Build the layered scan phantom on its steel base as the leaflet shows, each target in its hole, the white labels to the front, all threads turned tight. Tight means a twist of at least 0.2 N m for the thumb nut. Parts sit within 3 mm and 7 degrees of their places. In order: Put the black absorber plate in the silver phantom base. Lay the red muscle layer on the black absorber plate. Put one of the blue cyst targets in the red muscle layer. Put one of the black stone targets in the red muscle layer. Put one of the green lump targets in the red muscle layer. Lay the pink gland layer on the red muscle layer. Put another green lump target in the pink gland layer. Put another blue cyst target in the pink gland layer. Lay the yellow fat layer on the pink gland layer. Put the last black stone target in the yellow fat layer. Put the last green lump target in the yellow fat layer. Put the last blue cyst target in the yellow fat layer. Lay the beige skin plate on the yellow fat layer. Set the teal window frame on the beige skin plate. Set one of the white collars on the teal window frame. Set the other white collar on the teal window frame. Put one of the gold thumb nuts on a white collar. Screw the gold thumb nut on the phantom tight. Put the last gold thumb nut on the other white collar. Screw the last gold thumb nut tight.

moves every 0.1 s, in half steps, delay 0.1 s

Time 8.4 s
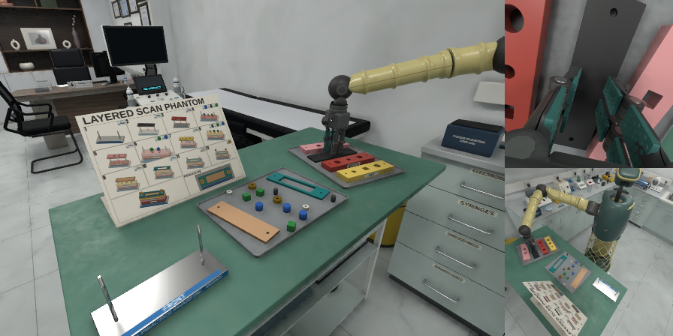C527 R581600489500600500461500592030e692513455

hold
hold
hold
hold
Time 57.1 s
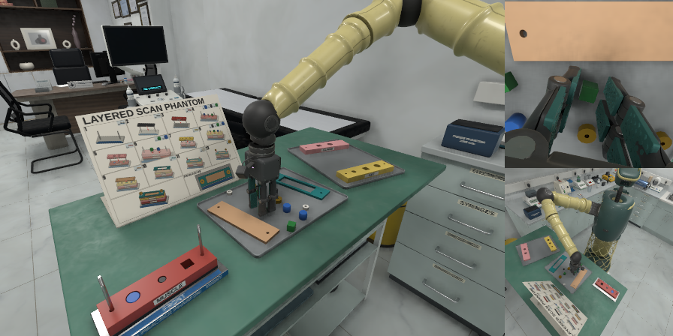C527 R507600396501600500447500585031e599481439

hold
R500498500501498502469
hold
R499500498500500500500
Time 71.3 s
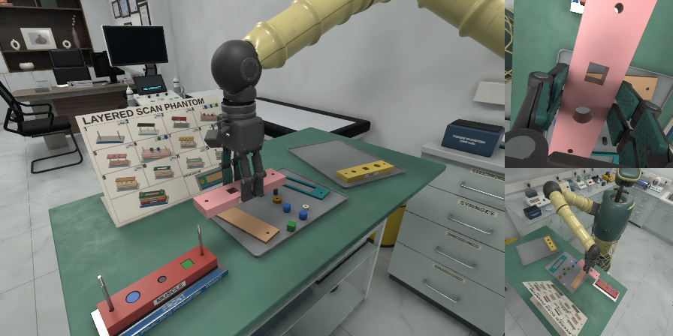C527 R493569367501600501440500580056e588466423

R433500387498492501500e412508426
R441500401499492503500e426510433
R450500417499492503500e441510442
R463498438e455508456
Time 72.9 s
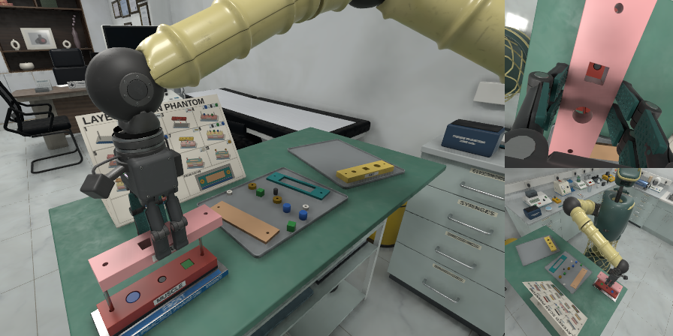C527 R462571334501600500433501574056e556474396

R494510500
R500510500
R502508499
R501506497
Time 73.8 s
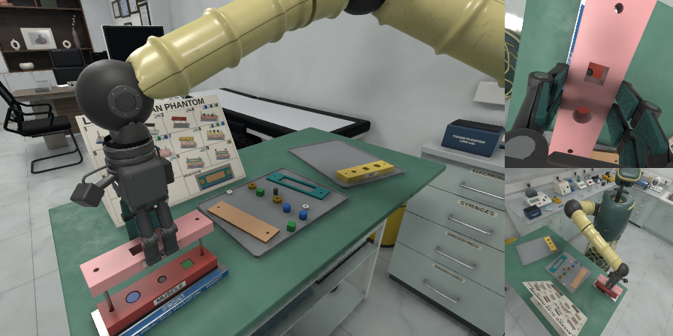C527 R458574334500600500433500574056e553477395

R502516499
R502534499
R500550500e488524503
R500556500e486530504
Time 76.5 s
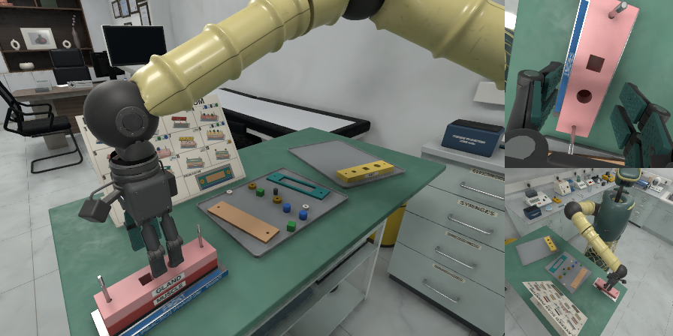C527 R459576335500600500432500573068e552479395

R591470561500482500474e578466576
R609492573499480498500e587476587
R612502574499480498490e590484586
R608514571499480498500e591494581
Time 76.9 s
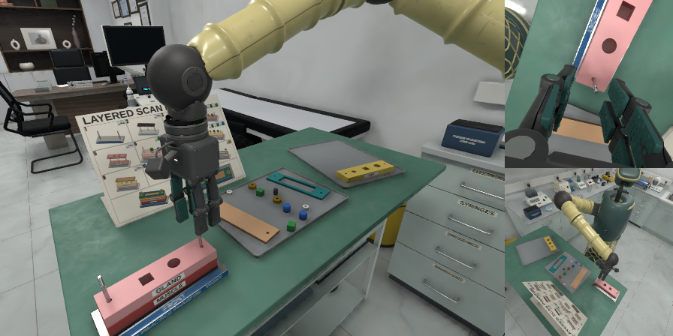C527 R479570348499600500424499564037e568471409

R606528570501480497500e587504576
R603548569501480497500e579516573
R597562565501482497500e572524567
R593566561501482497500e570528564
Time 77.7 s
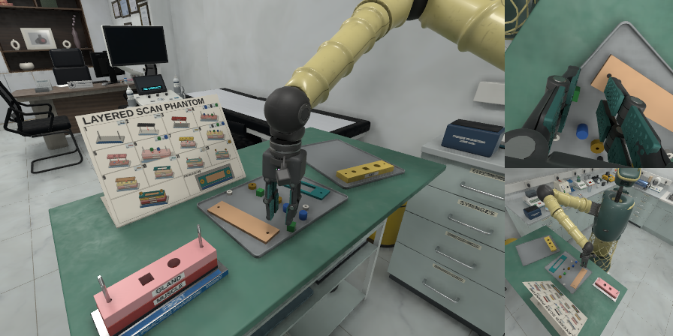C527 R519590374499600500409500542032e601477438

R531522517502494499500
R515512509
hold
hold
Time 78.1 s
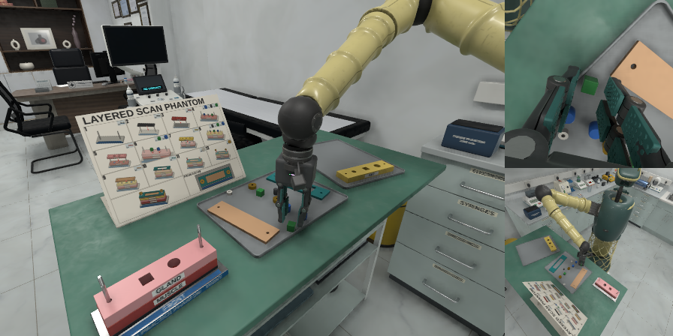C527 R524594377500600500408499539032e607480442

R499498498
R500502500
R500514500500498500500
R498526501500496500500
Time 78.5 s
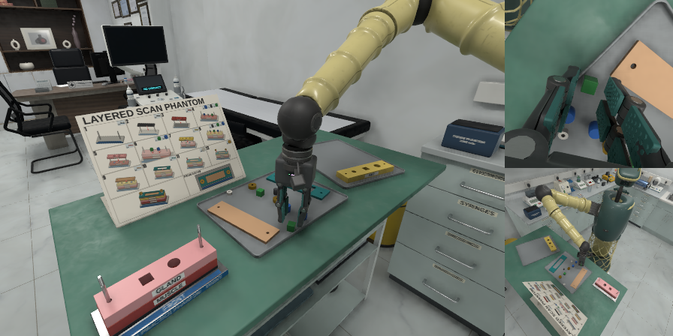C527 R524595377500600500408500539032e607480442

R500528500
R500522500
R499512498
hold
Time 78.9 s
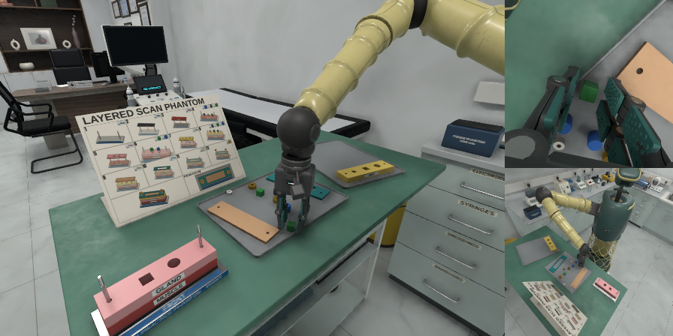C527 R524600377500600500407500537032e605482442

hold
R502500499500500500468
hold
hold
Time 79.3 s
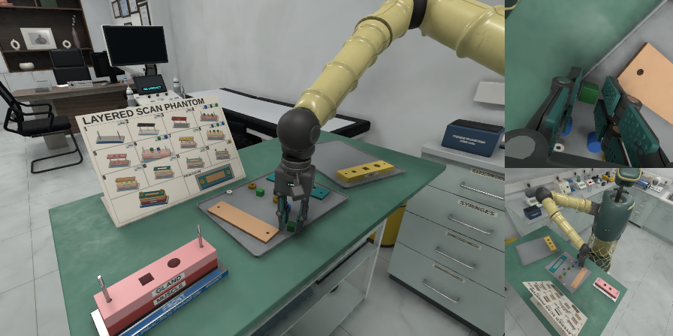C527 R524600377500600500407500537018e604482442

hold
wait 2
R497476499e509494501
R491450495e514482496
R468432476500506500500e490470481
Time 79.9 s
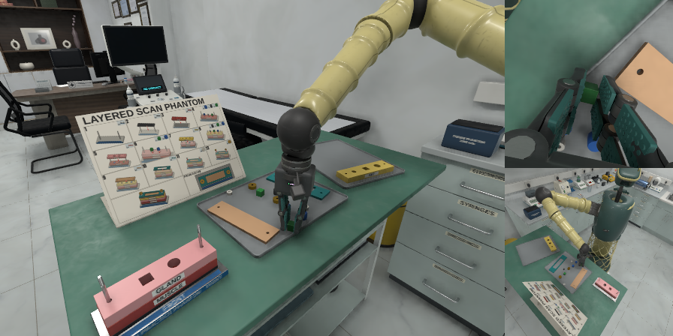C527 R524598377500600500407500537018e605482442

R440424456499512498500e460462463
R417426442499514498500e436462447
R407430435500516500500e427466440
R405430434501518502500e425470436
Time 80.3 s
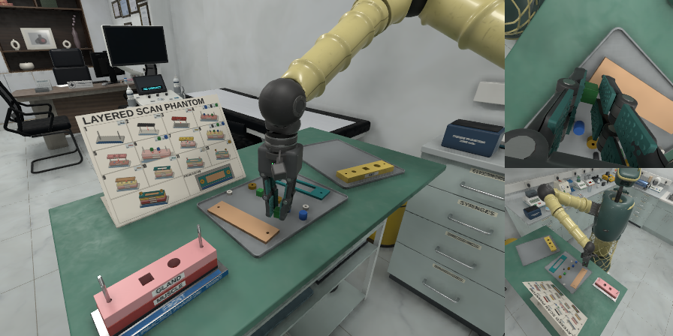C527 R512583370501600500410501544018e598475435

R405434434501518502500e426474433
R399450430498518501500e420484430
R395466425498518501500e413492424
R392482424501520502500e409504419
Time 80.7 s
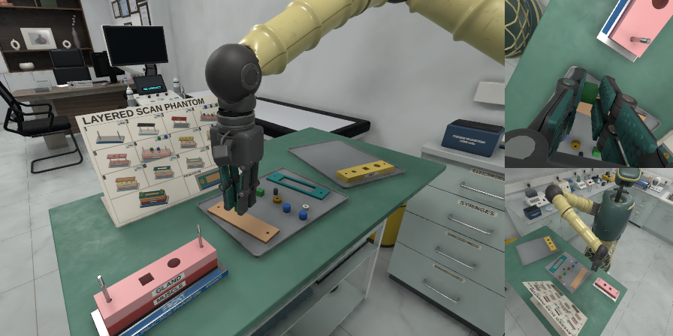C527 R491569355501600500417501556018e581469420

R390494425501520502500e410512414
R390500425499520503500e412518411
R396504429499520503500e420522414
R417518442502516504500e434528430
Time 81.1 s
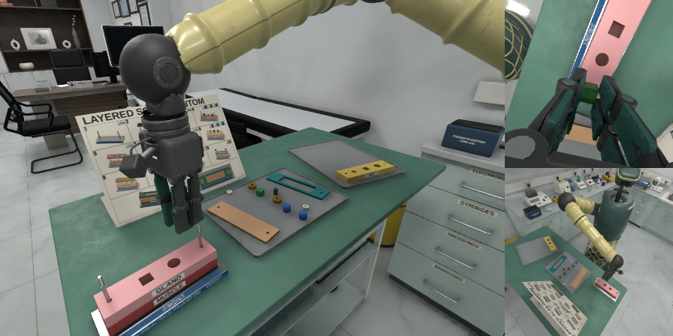C527 R468567339501600500426501567018e561471402

R439536458502510504500
R467550479499506503500
R490560496
R502552504
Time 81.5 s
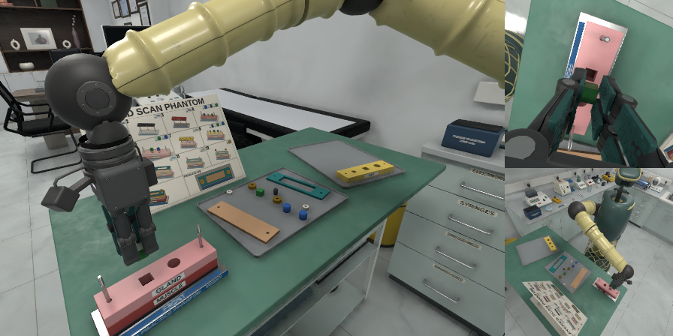C527 R454573329501600500432501574018e549478390

R503540503e493520505
R502522499e495514504
R500508500
hold
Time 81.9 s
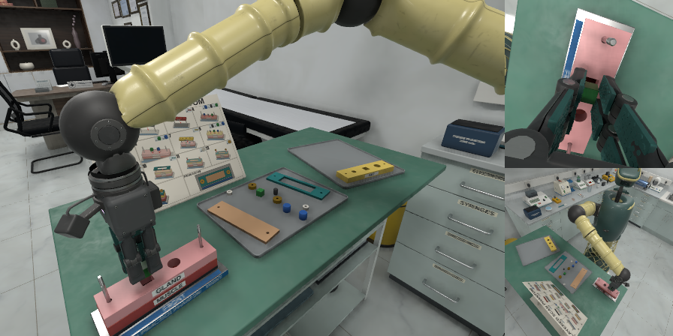C527 R454582330500600500432500574018e548482390

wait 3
R500500500
hold
hold
R500502500
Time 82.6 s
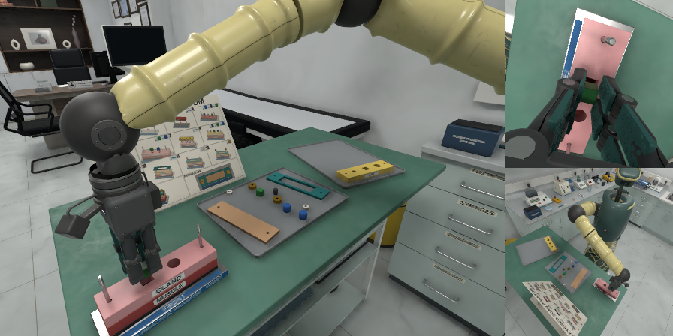C527 R454582330500600500432500574018e548482390

R500506500
R500510500
R500510500
R500508500
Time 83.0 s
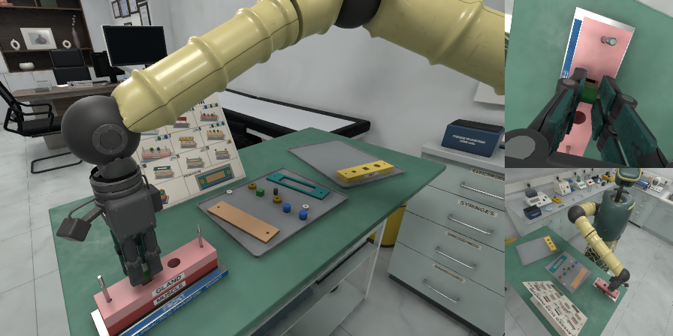C527 R454584330500600500432500574018e547482390

R500508500
R500508500
R502510499
R502510499
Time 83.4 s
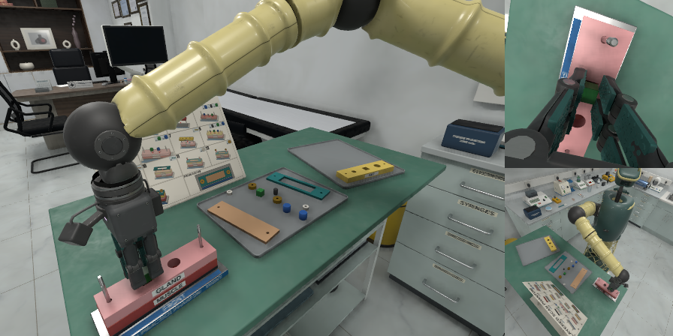C527 R454585330500600500432500574018e547483390

R500512500
R500508500
hold
hold
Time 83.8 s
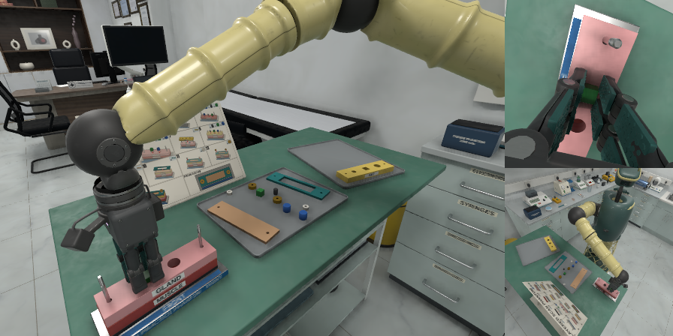C527 R454588330500600500432500574018e546484390

hold
R500500500500500500510
R500500500500500500508
hold
hold
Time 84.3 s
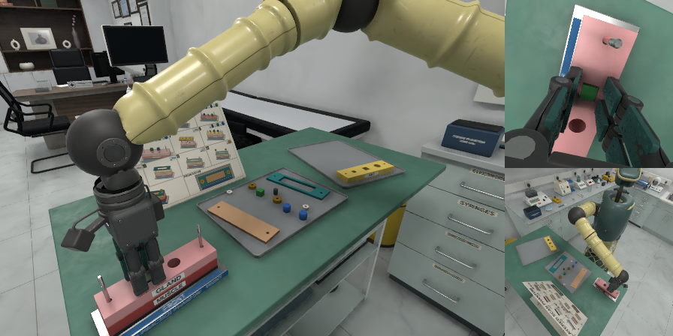C527 R454588330500600500432500574028e546484390

R500486500
R500464500e510486502
R507436506e519472509
R521412513e533454516
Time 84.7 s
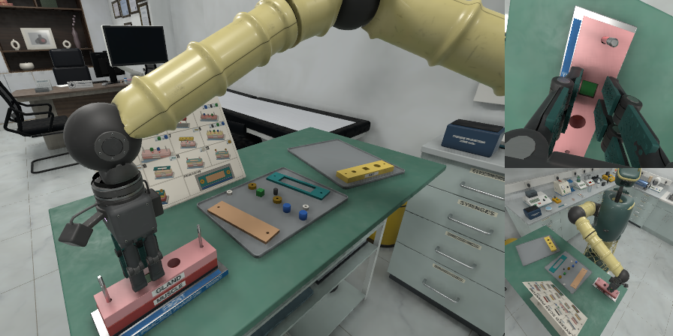C527 R453584330500600500432500574026e547483390

R544420533500500500503e552446536
R579460558e569456564
R599492575500500500503e580466581
R607502583e588472584
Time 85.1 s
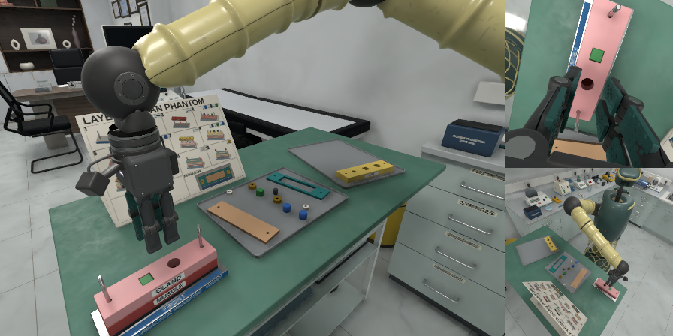C527 R463570337500600500432500574029e558472398

R609504582e591478581
R607506578e594484578
R605518579e589492573
R603536578e585502568
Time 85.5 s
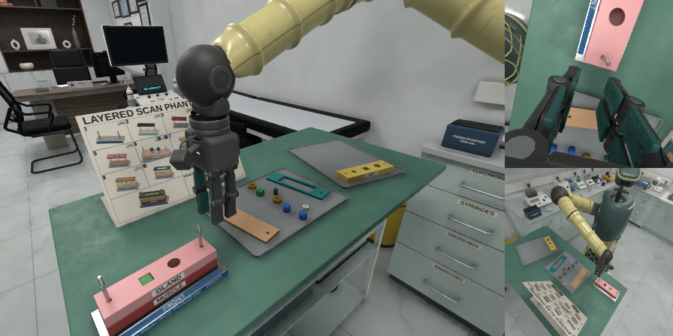C527 R486571354499600500432499574031e578467416

R602546576501500497503e582510565
R600552573e580518562
R597554570e579520558
R595554571e579524553
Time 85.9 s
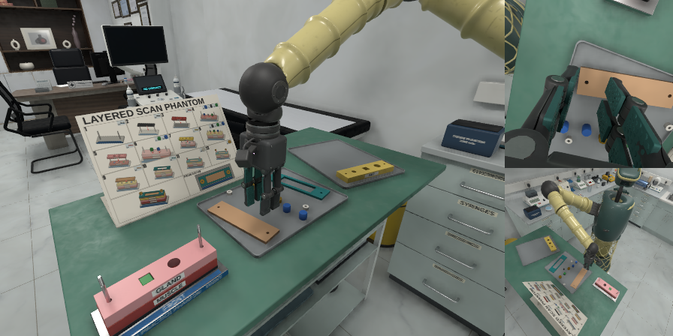C527 R508579370499600500432499574034e597468431

R586548566e577522548
R575542555e568522538
R559532542e553518528
R544524531e542514521
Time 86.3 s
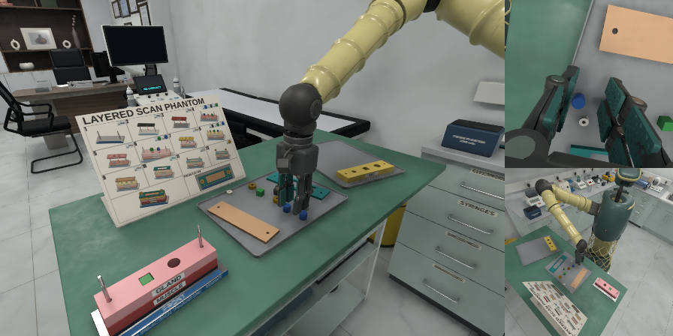C527 R527590384499600500432500574034e614473441

R526514521e525510513
R512508508
hold
hold
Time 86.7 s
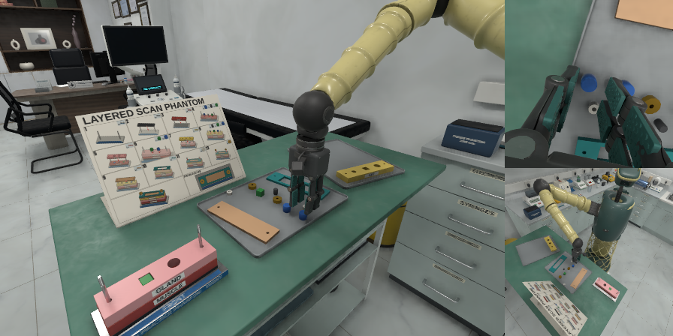C527 R533594389499600500432500574034e620476445

hold
hold
R500512500
R499524498
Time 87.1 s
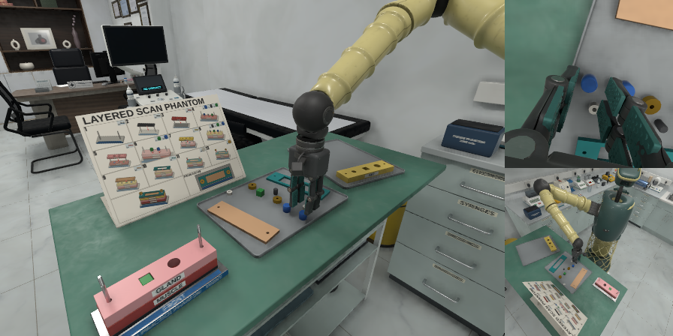C527 R533594389500600500432500574034e620476445

R498528496
R499524498
R500514500
hold
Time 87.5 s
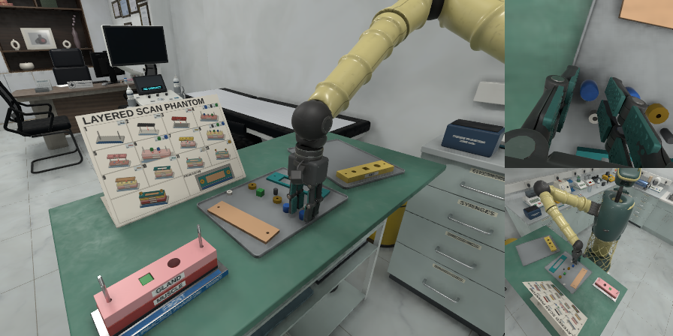C527 R533599388500600500432500574034e617477445

hold
R499500498500500500466
hold
hold
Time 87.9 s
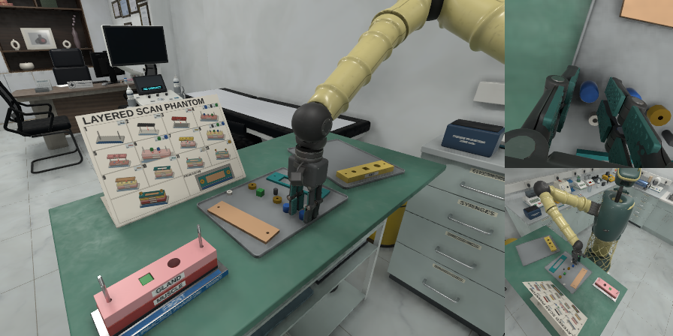C527 R533600388500600500432500574029e617478445

hold
hold
hold
R499478498e511494500
R493454494e514484496
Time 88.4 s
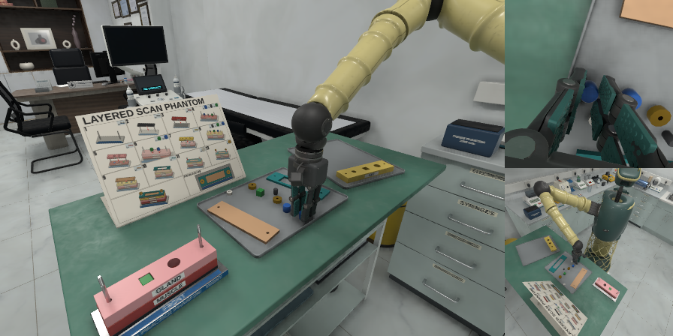C527 R533600388500600500432500574018e617478445

R468436475e485472480
R434432452e450466465
R412438435e423468452
R402442428e414472445
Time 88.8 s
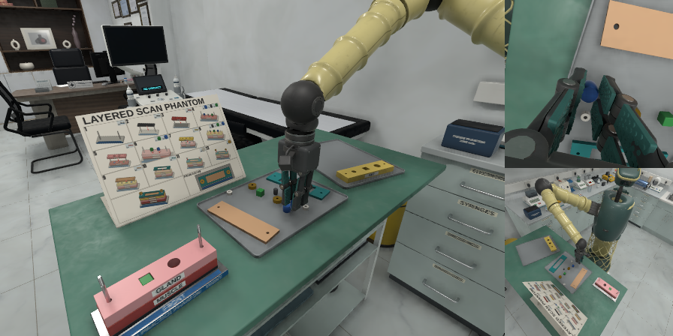C527 R524586382500600500432500574018e613472441

R402444428e413478443
R402446428e417482442
R402448427e418486439
R399450425e416490436
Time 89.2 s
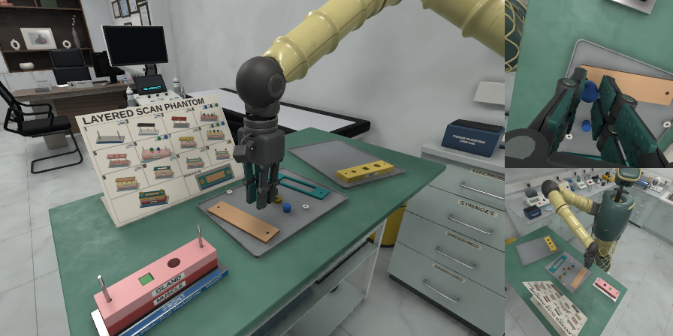C527 R502574367501600500432500574018e595467428

R396462424e413498433
R396478423e409508428
R396490424e410516425
R400500427e414522426
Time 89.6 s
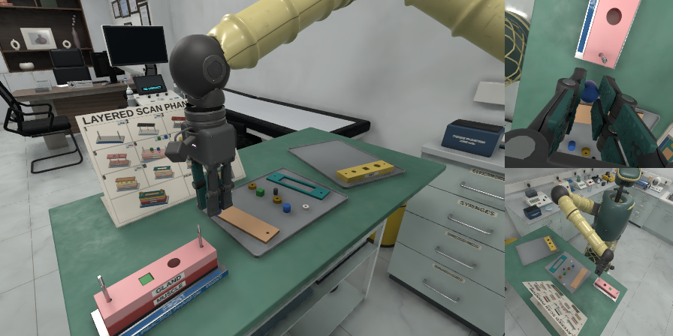C527 R480567350501600500432500574018e575466413

R418518439e427530440
R440536456
R468550481
R490558496
